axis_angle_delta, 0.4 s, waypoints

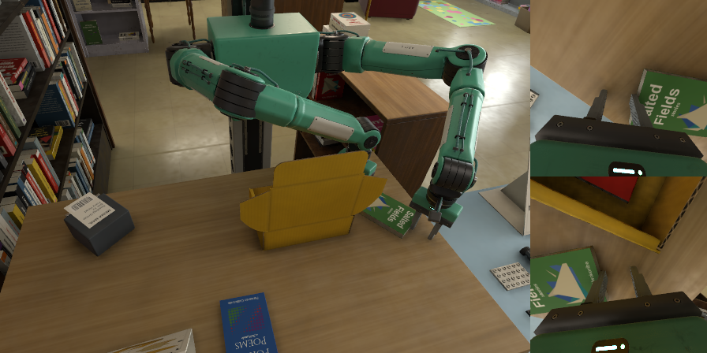R 455 190 16, 0 0 -100, -84 -55 0, 41. L 655 323 16, 0 0 -100, -83 -55 0, 41. Base. Camera 1120 -268 750, -71 20 -67, 25 97 3

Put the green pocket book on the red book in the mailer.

right position: 0.6 0.3 1.3; rotation: 0.65 -0.73 -0.20 0.2; gripper: 4.2
left position: -0.5 -0.3 1.2; rotation: -0.40 -0.14 -0.91 0.4; gripper: 4.2
base: 0.0 0.0 0.0
